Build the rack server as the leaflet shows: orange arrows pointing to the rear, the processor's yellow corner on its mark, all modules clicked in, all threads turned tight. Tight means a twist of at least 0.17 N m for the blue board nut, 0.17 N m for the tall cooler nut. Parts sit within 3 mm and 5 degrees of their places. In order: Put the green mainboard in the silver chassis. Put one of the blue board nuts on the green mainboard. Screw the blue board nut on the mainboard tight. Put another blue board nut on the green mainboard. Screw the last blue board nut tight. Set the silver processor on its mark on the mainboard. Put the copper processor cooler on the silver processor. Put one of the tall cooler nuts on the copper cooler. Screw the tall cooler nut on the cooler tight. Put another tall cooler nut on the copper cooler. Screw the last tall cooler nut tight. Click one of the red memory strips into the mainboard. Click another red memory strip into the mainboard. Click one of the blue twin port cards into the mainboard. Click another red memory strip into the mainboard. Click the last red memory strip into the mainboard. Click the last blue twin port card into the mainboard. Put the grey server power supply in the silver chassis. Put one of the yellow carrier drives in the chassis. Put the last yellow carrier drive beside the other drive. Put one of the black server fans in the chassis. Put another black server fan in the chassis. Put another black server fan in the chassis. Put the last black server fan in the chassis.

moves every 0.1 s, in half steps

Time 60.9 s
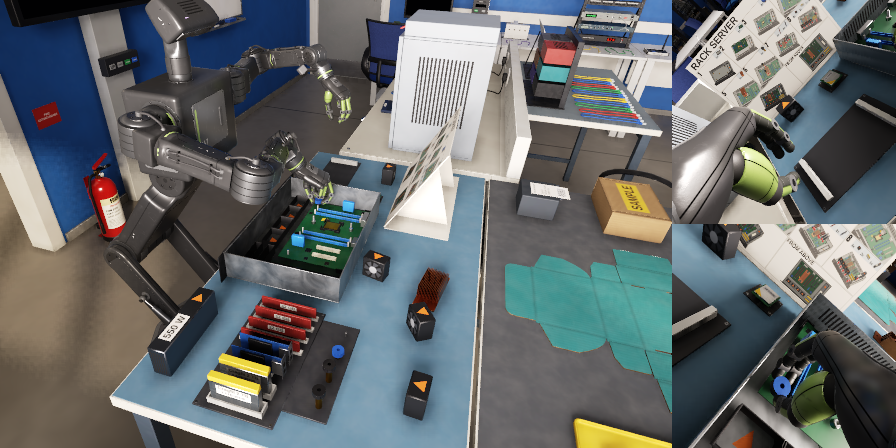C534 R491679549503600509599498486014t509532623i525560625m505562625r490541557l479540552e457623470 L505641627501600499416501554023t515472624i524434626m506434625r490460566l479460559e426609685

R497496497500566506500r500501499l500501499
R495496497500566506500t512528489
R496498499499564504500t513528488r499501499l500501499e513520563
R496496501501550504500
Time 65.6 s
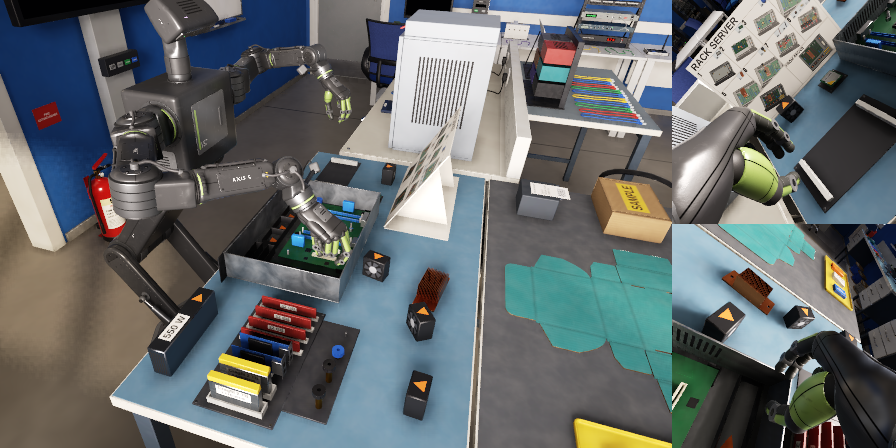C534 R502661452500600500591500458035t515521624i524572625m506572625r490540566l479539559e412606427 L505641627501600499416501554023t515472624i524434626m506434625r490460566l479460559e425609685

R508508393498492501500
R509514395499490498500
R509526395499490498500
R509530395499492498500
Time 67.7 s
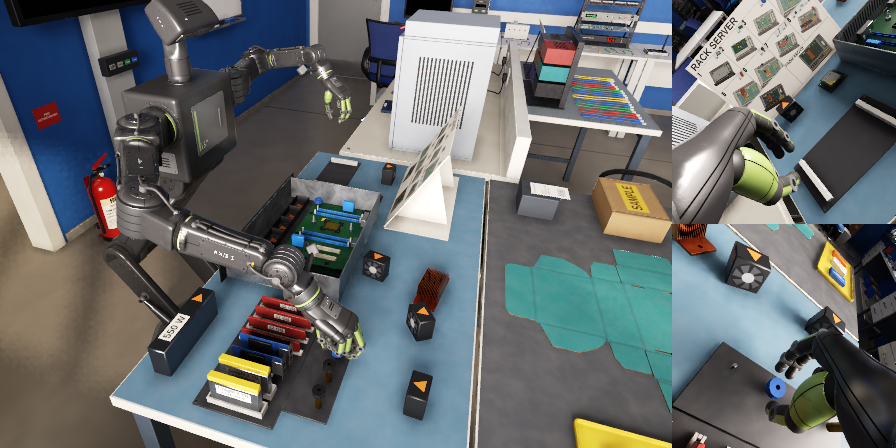C534 R508681403501600500596499472035t515521624i524572625m506572625r490540566l479539559e412616427 L505641627501600499416501554023t515472624i524434626m506434625r490460566l479460559e426610685

R498514501
R498508501
hold
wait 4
R499498503
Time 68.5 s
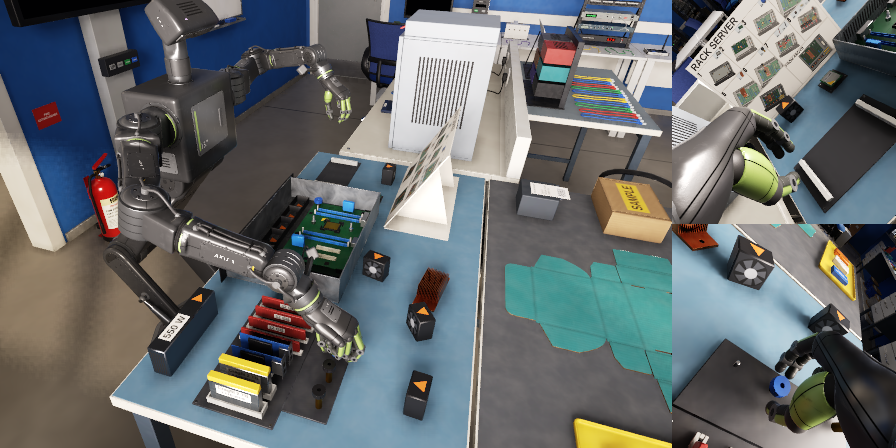C534 R508683403501600500596499472035t515521624i524572625m506572625r490540566l479539559e413617427 L505641627501600499416501554023t515472624i524434626m506434625r490460566l479460559e426610685

hold
hold
hold
Rt500504500i500495500m501495500
hold
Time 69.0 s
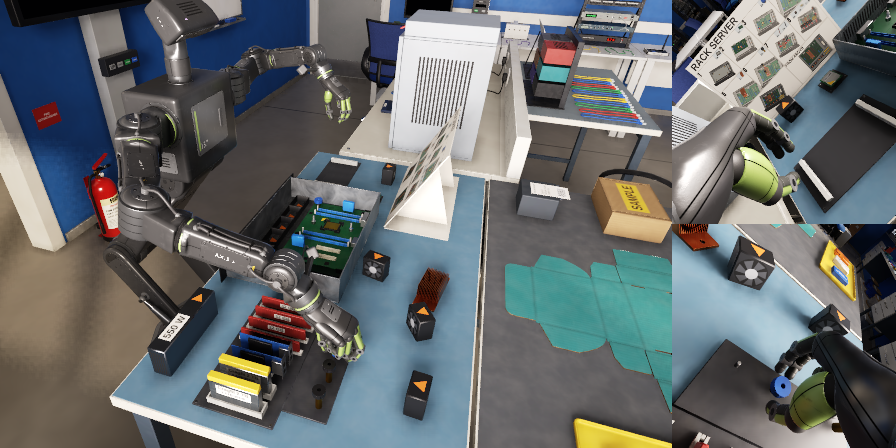C534 R508683403501600500596499472032t515523624i524570625m506570625r490540566l479539559e413617427 L505641627501600499416501554023t515472624i524434626m506434625r490460566l479460559e426610685

Rt500504500i500495500m500495500
Rt500504500i500495500m500495500
Rt500504500i500495500m500495500
Rt500504500i500495500m500495500
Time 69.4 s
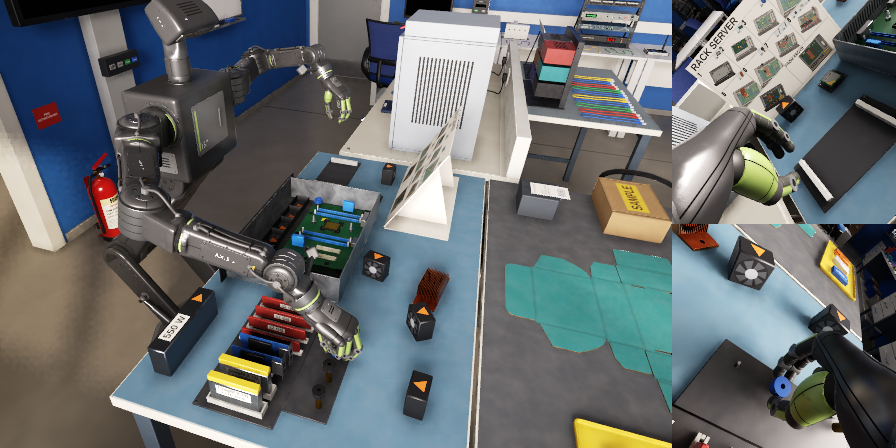C534 R508683403501600500596499472021t515528624i524563626m507564625r490540566l479539559e413617427 L505641627501600499416501554023t515472624i524434626m506434625r490460566l479460559e426610685

Rt500504500i500495500m500495500
Rt500499500i500494500m499500500
Rt500503499i500498499m500498499
R498498501t501511497i499496498m500495497r500501498l500501499
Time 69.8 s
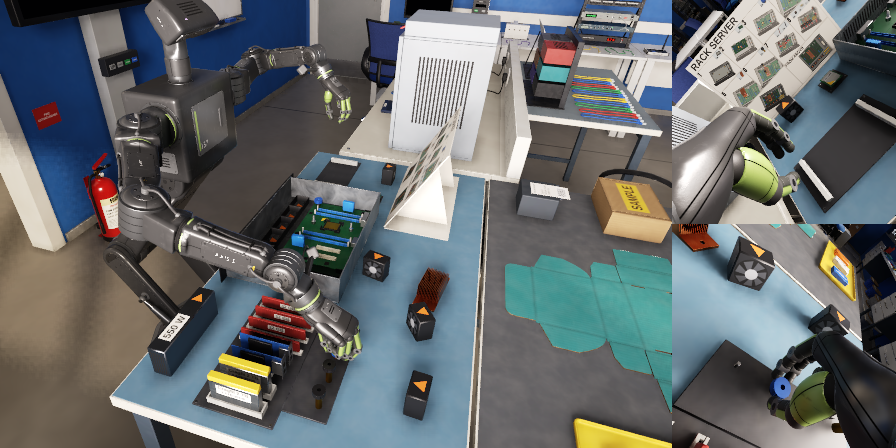C534 R508683403501600500596499472019t515528624i524561626m506562625r490540566l479539559e413617427 L505641627501600499416501554023t515472624i524434626m506434625r490460566l479460559e426610685

Rt502517496i498495498m500492497r500500497l501500497
Rt501512497m500494498
Rr500500497l501501497
Ri499494498m499493497r500500497l501500497
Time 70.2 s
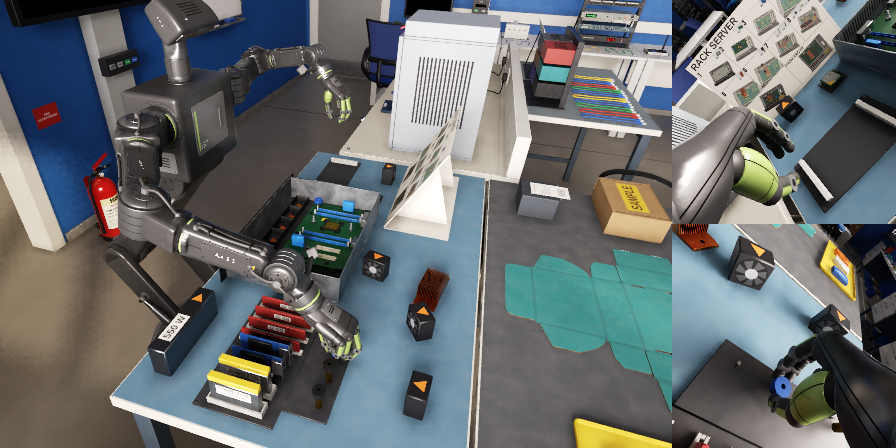C534 R508683403501600500596499472017t515530624i523561626m507562625r490540562l479539556e413617427 L505641627501600499416501554023t515472624i524434626m506434625r490460566l479460559e426610685

hold
Rr500500497l500500498
hold
R498496501
R498490501m500494498r500501498l500501498
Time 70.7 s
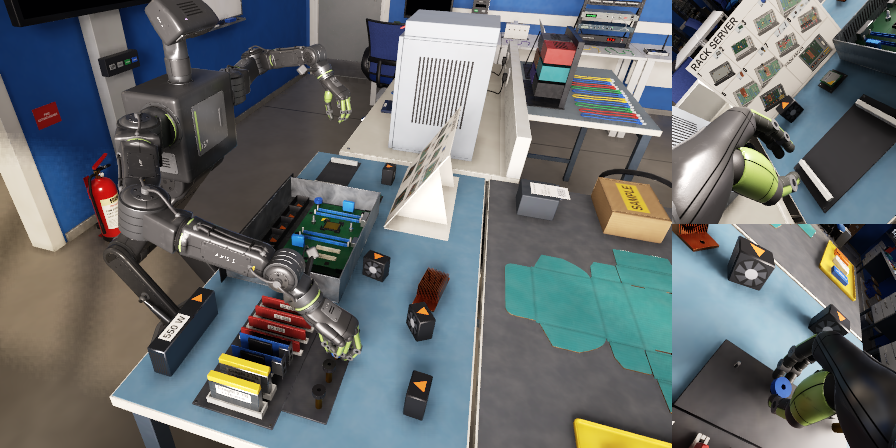C534 R508682403501600500596499472017t515529624i523561625m506562625r490540559l479540553e413617427 L505641627501600499416501554023t515472624i524434626m506434625r490460566l479460559e426610685

R496482501
R495474510500498500500
R488466523500496500500t500511497r499501499l500501499
R480462544500492500500t500512497m500493497
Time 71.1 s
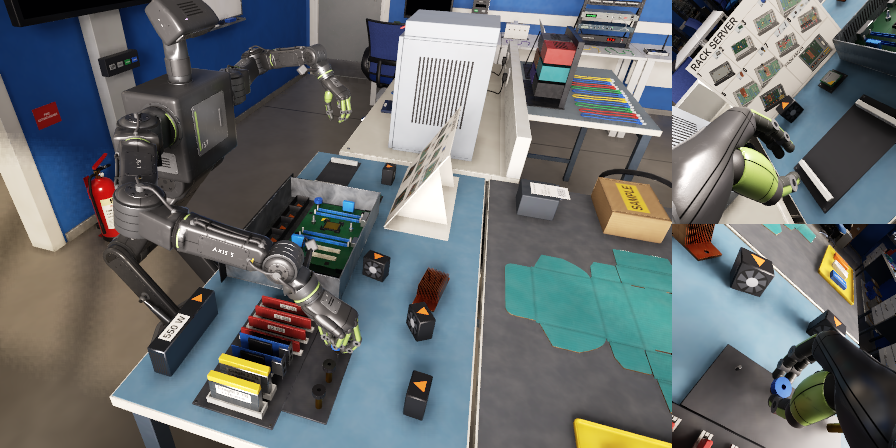C534 R507678406501600500596499473017t515530624i523561625m506562625r490541557l479541552e410615426 L505641627501600499416501554023t515472624i524434626m506434625r490460566l479460559e426610685

R472458563500488500500t500511497l500501499e456472486
R466458580500484500500r500501499
R463460589502482499500t501513496
R462462592503482501500t501514496i499493498m500492497r500501499
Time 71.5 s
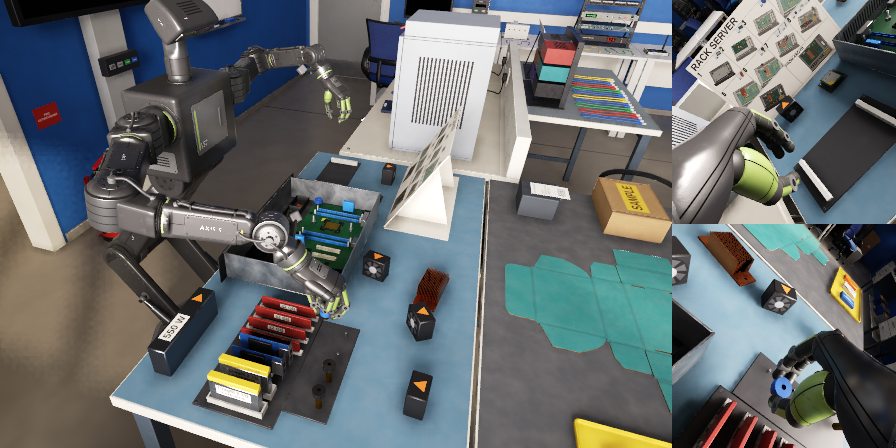C534 R500669422501600499599499484017t515530624i523560625m506562625r490542556l478542551e400611424 L505641627501600499416501554023t515472624i524434626m506434625r490460566l479460559e426609685

R462460594500482500500t501516495
R462462594500482500500m500491496
R462468594503482501500
R461480596503482501500
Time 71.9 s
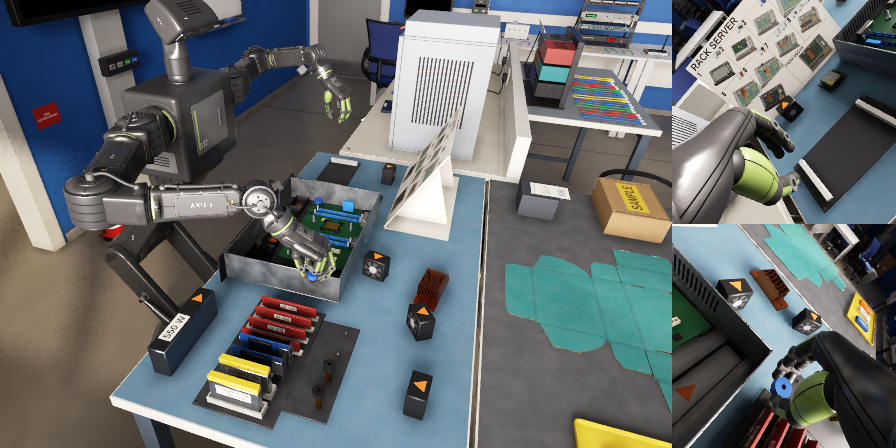C534 R492662442501600499600499497016t514530624i523560625m506562625r490543556l478542551e394609423 L505641627501600499416501554023t515472624i524434626m506434625r490460566l479460559e426609685

R461494596501482502500
R460506594500482500500e494494500
R460518594502482499500
R462528594503482501500
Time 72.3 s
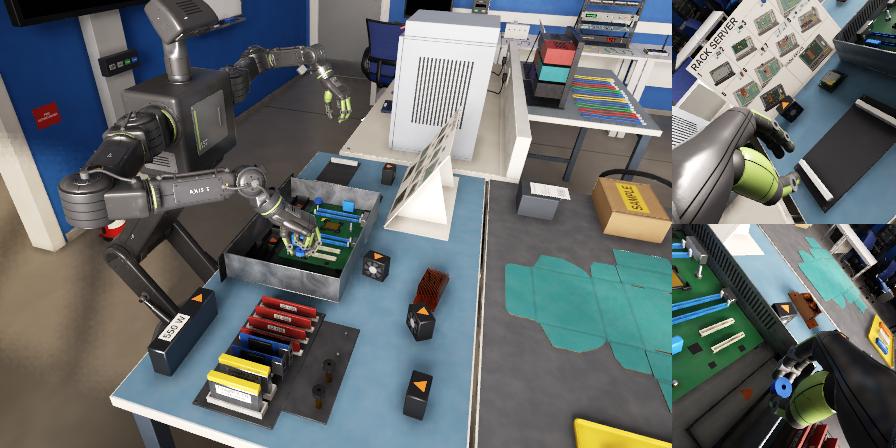C534 R483663463502600499599498511016t514530624i523560625m506562625r490543556l478542551e392608422 L505641627501600499416501554023t515472624i524434626m506434625r490460566l479460559e426609685

R462536594501482502500t501513496i499494498m499492497
R464534587500482500500t501510497i499495498m500493497
R469532575502484499500
R476528556503488501500m500494498
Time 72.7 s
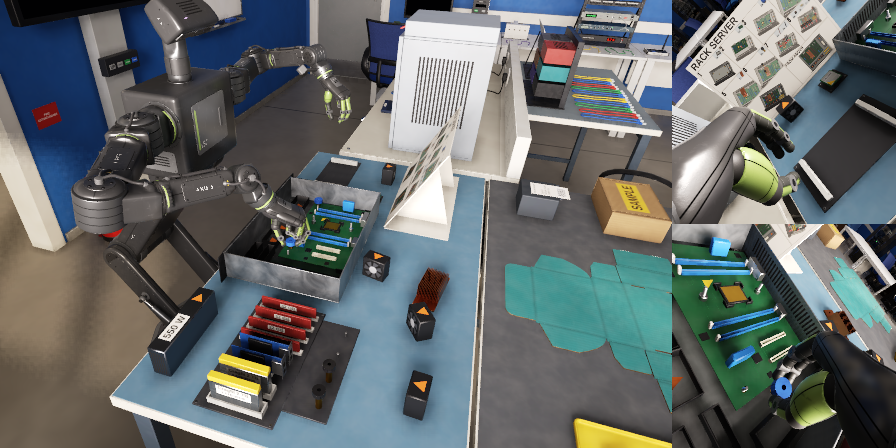C534 R476670482501600500597499524017t514529624i523560625m507562625r490543556l478542551e397611423 L505641627501600499416501554023t515472624i524434626m506434625r490460566l479460559e426609685

R484520534t501512497i500496499
R493510517500498500500
R495504506t502512497
hold
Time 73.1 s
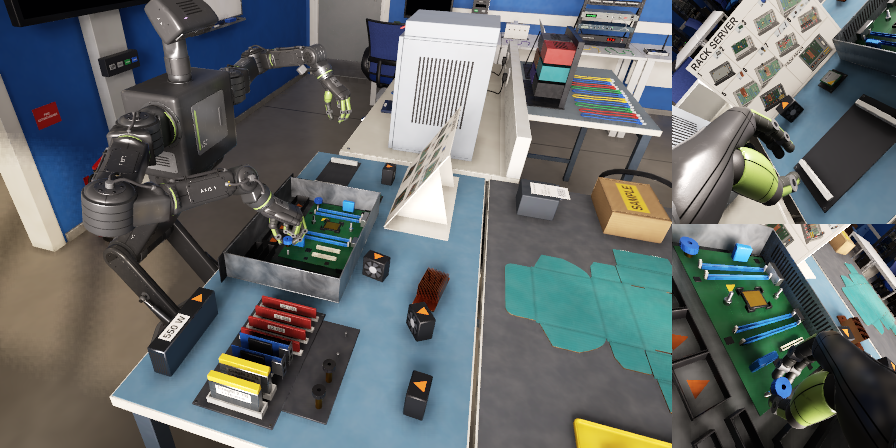C534 R473673487501600500596499527017t515530624i524560625m506562625r490543556l478542551e399613423 L505641627501600499416501554023t515472624i524434626m506434625r490460566l479460559e426609685

hold
R499498498
hold
hold
R501498497
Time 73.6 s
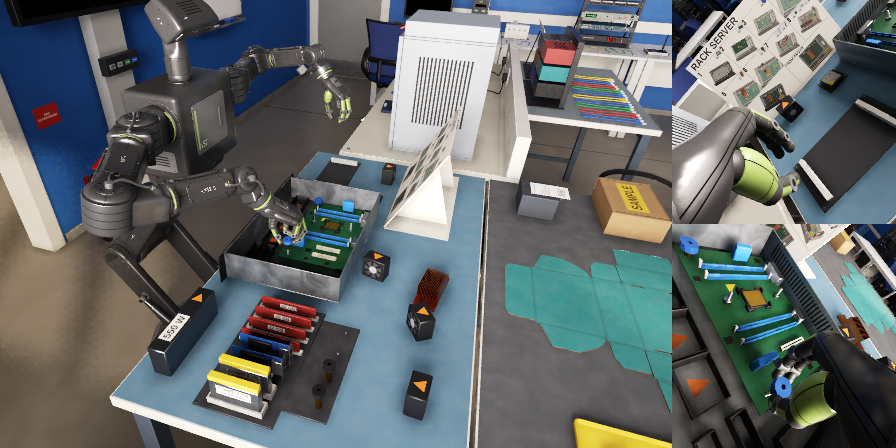C534 R473673487501600500596499526017t515530624i524560625m506562625r490543556l478542551e399613423 L505641627501600499416501554023t515472624i524434626m506434625r490460566l479460559e426609685

hold
hold
hold
R497502499
R497506499
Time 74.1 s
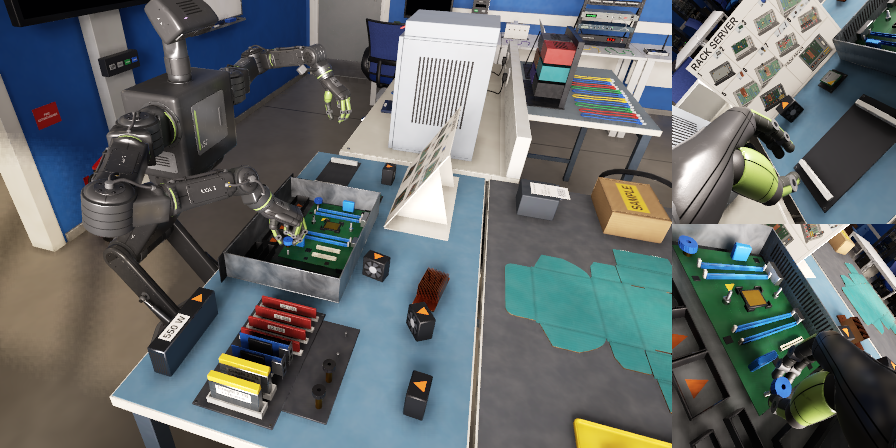C534 R474674487501600500596499526017t515530624i524560625m506562625r490543556l478542551e399613423 L505641627501600499416501554023t515472624i524434626m506434625r490460566l479460559e426609685

R497512499
R497516499
R497516499
R498514501
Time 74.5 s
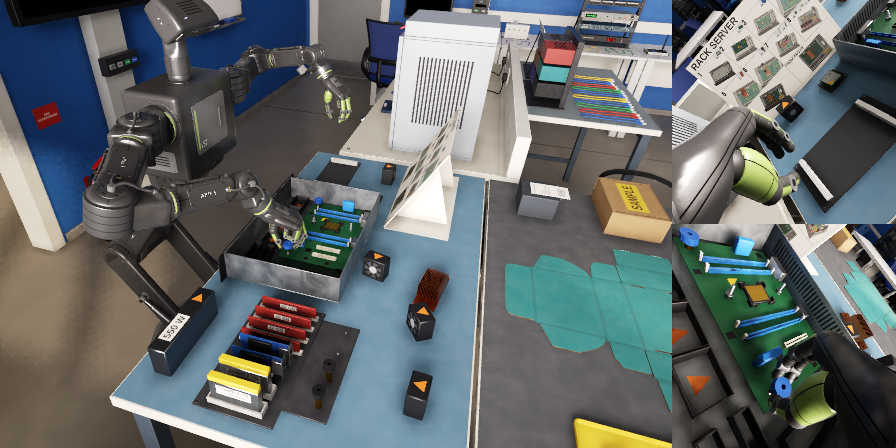C534 R473677487501600500596499526017t515530624i524560625m506562625r490543556l478542551e399614423 L505641627501600499416501554023t515472624i524434626m506434625r490460566l479460559e426609685

R498512501499504498500
R499510498499512498500
R499506498500530500500
R500504500501548502500t501513497i498495498m500493497e531510507
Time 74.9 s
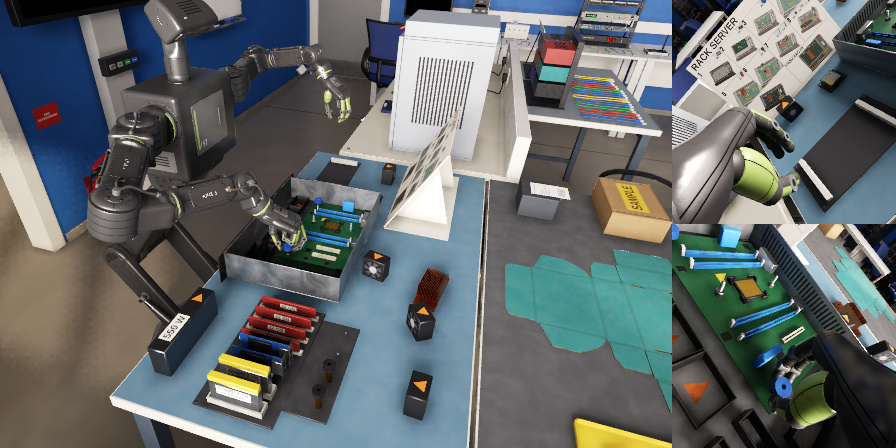C534 R474679487501600500599499511016t515530624i524560625m506562625r490543556l478542551e401616424 L505641627501600499416501554023t515472624i524434626m506434625r490460566l479460559e426609685

R500504500501566502500t502514496i498494498m499491497
R499502498500576500500t503516495i498494498m499491496
R499502498500582500500e576524529
R499502498498584501500
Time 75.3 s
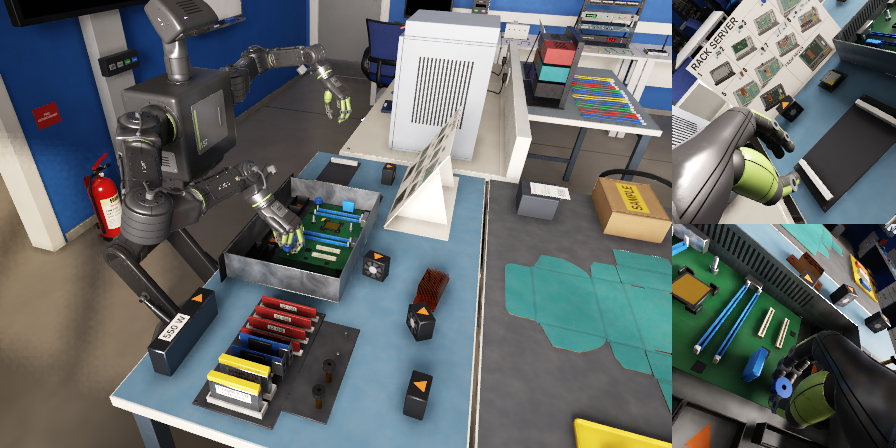C534 R474679486501600500590499456016t515530624i523560625m506562625r490543556l478542551e413620428 L505641627501600499416501554023t515472624i524434626m506434625r490460566l479460559e426609685

R499502498499584503500i499493498
R497502499501582502500e575522546
R497502499500576500500e571498545
R497502499498566501500e563480541
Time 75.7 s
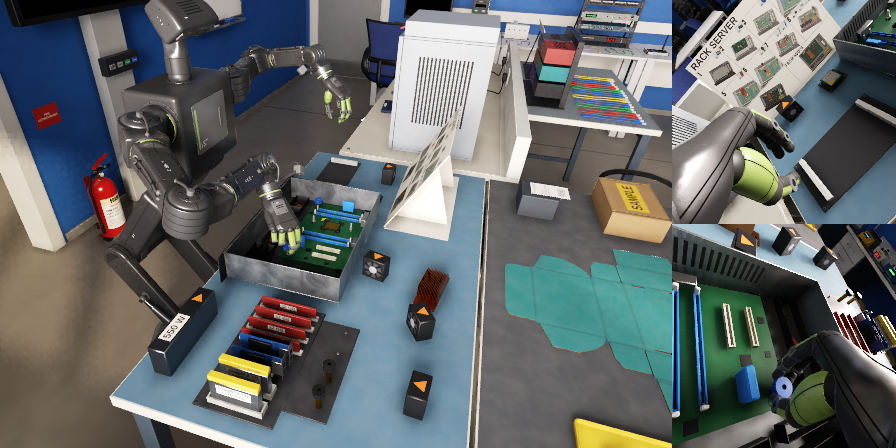C534 R474679486501600500551500414016t515530624i523560625m506562625r490543556l478542551e429624437 L505641627501600499416501554023t515472624i524434626m506434625r490460566l479460559e426609685

R497502499499550503500e545478530
R497502499501532502500e529476520
R497502499500516500500
hold
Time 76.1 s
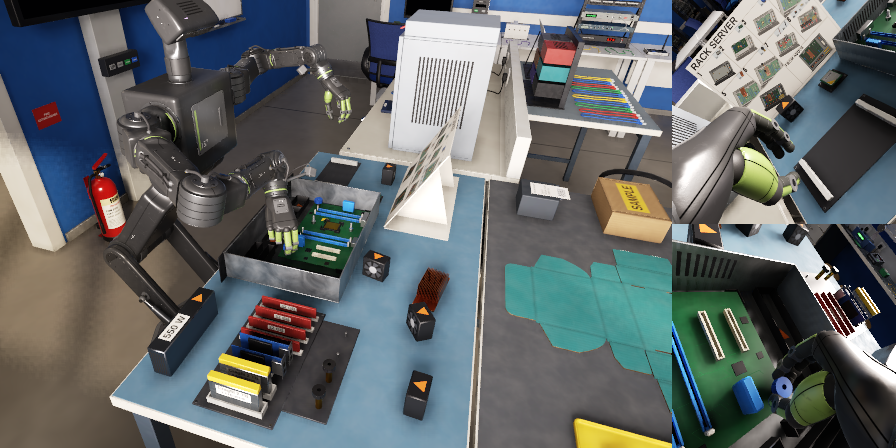C534 R474679486501600499532499405016t515530624i523560625m506562625r490543556l478542551e436619442 L505641627501600499416501554023t515472624i524434626m506434625r490460566l479460559e426609685

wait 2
R496502499501500502500t501511497i499495498m500493497
Rt500504499i500498499m500498499
Rt500499500i500501500m500501500
Rt500497500i500503500m500503500
Rt500495500i500505500m500505500
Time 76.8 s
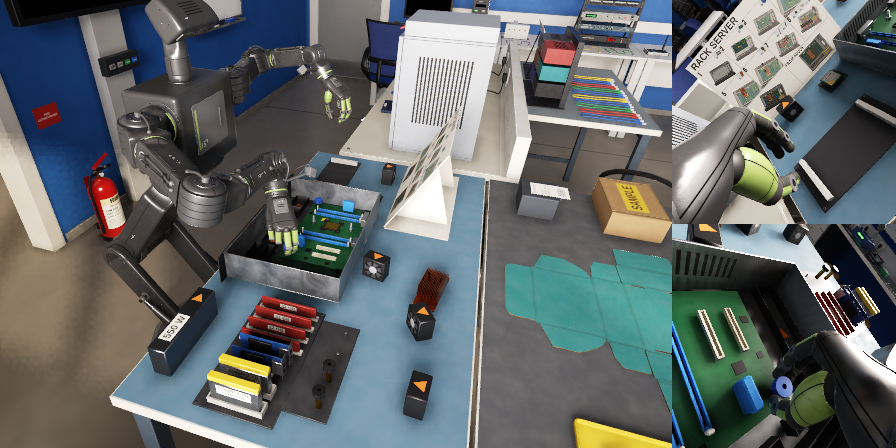C534 R474679486500600500532500405021t515528624i524563625m506565625r490543556l478542551e436619442 L505641627501600499416501554023t515472624i524434626m506434625r490460566l479460559e426609685

R497500499t500488500i500514500m500512500r500500503l500499504
Rt500492500m500510500r500499504l500499503
Ri500508500m500506500r500498507l501498506
Rr500499504l500499503
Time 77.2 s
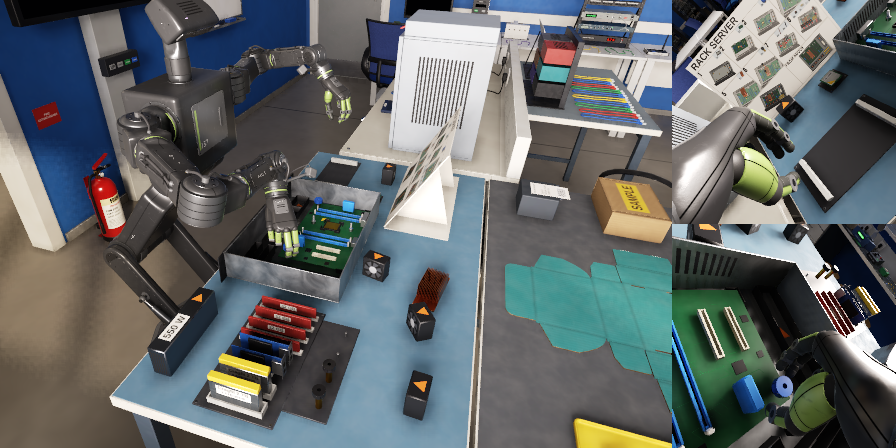C534 R474679486500600500532500405040t515519624i524575625m506575625r490541561l478540555e436619442 L505641627501600499416501554023t515472624i524434626m506434625r490460566l479460559e426609685

Rr500501504
R497498499500498500500r500500502l500500502
R499498496500488500500r500500502e496482495
R498498494500472500500m501500500e487466485
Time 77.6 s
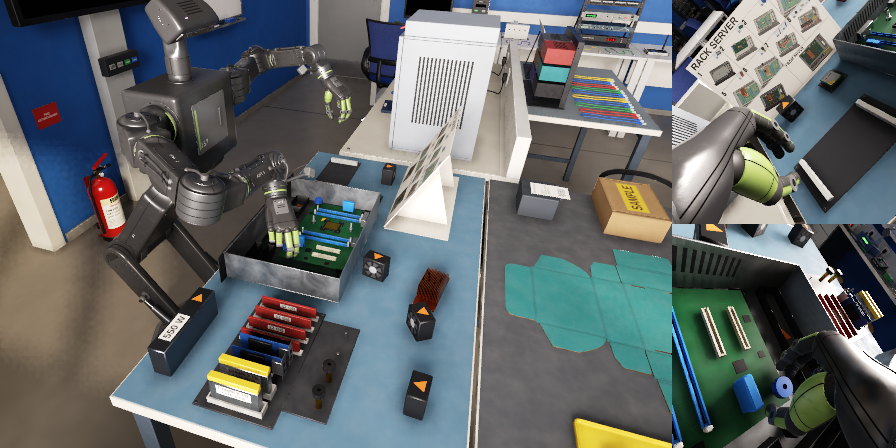C534 R474679486499600499538500408040t515519624i524575625m506575625r490541564l478540558e436618441 L505641627501600499416501554023t515472624i524434626m506434625r490460566l479460559e426609685

R500496492499446498500r500499501l501500502
R498496488499424498500r500499501e439468452
R496496487500412500500e416480445
R496494487502412499500r500500501e402488449
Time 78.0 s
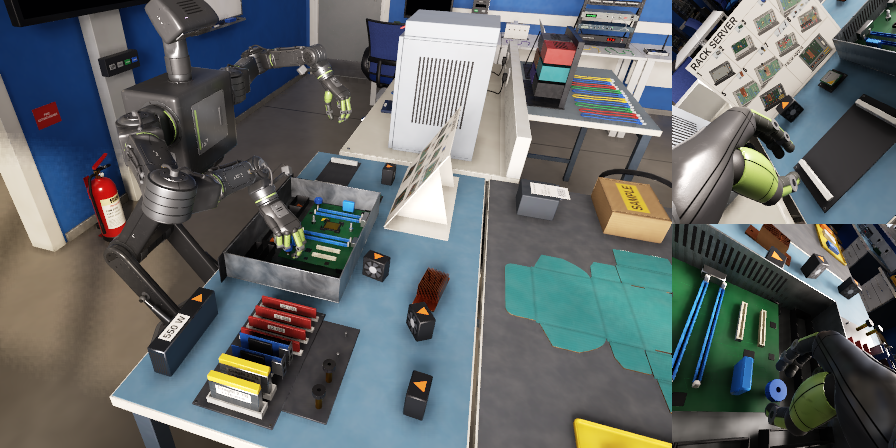C534 R474679484500600499582499443040t515519624i524575625m507575625r490540565l479539559e424612432 L505641627501600499416501554023t515472624i524434626m506434625r490460566l479460559e425609685

R498494488502428499500
R500494492499448498500
R501498496499474498500
R499498498502492499500
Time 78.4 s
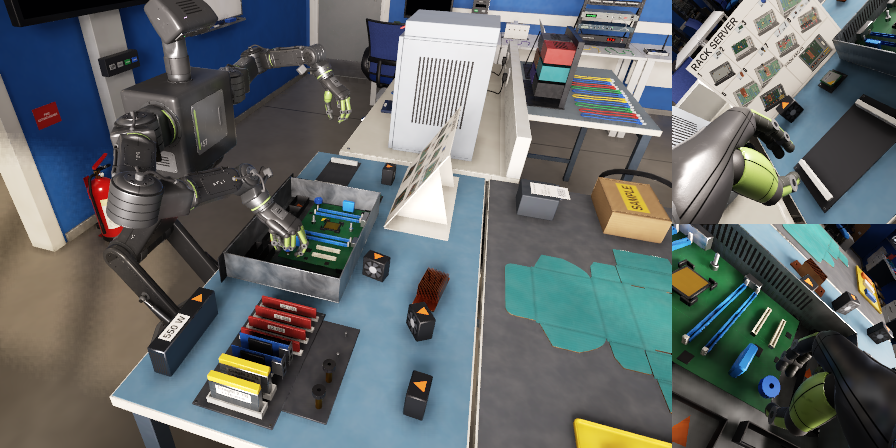C534 R474678482501600499596499472040t515519624i524575625m507575625r490540566l479540560e411610426 L505641627501600499416501554023t515472624i524434626m506434625r490460566l479460559e425609685

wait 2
R497500499
hold
R501500497
R507500496
